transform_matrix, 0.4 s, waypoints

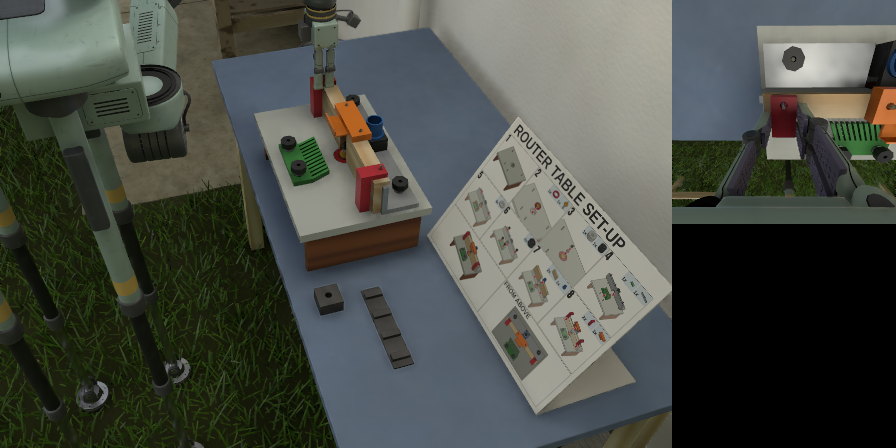R 606 160 225, -1 1 -100, -1 -100 -1, 30. Base. Camera 249 -1058 1030, 22 67 -71, 95 -30 1
matrix: 1.000 -0.013 -0.007 0.606 -0.013 -1.000 0.007 0.160 -0.007 -0.007 -1.000 0.225; gripper: 0.030
base: 0.000 0.000 0.000

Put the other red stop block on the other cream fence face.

gripper: 0.040
